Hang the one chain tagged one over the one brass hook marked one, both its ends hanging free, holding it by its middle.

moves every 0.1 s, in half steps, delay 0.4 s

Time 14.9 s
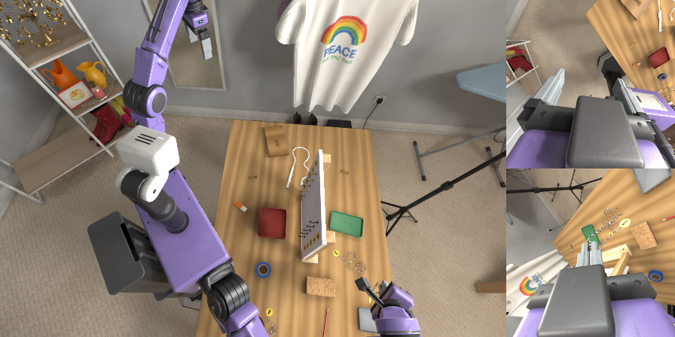C563 R592690253538582542451557434005e523698188 L457637435500600500554500416094e427627371

R410454482500506502500
R435466488
R457478494
hold
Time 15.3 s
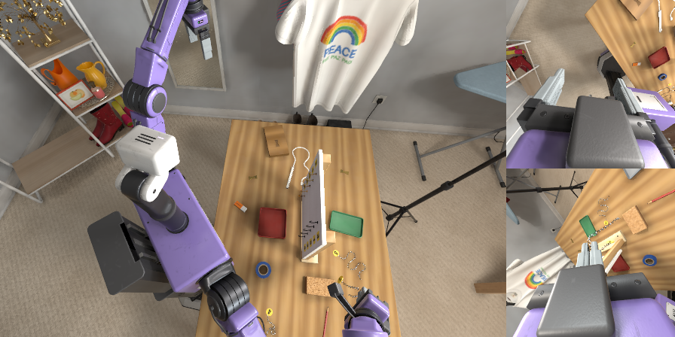C563 R572680249542581541449558437005e520702186 L457637435500600500554500416094e427627371

hold
hold
hold
hold
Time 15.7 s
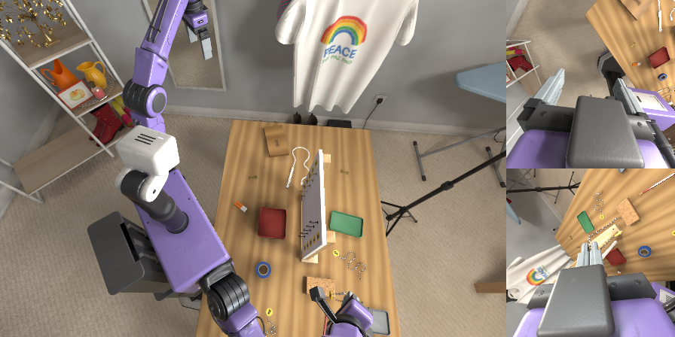C563 R562674247542581540447558438005e519701185 L457637435500600500554500416094e427627371

hold
hold
hold
hold
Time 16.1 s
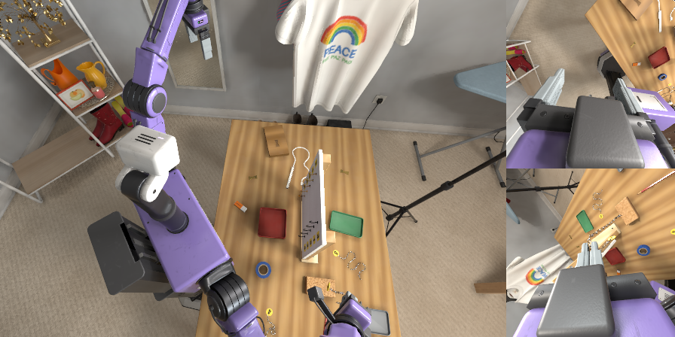C563 R561674246542582540447558438005e519701185 L457637435500600500554500416094e427627371

hold
hold
hold
hold
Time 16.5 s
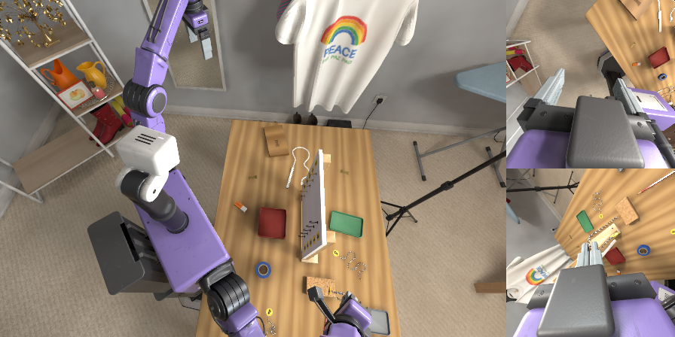C563 R561674246542582540447558438005e519701185 L457637435500600500554500416094e427627371

hold
hold
hold
hold
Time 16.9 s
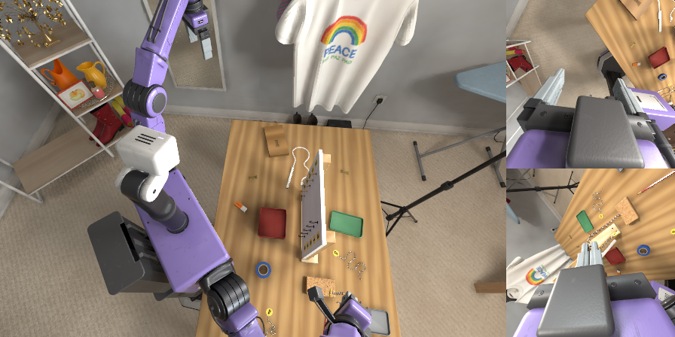C563 R561674247542582540447558438005e519701185 L457637435500600500554500416094e427627371

hold
hold
hold
hold
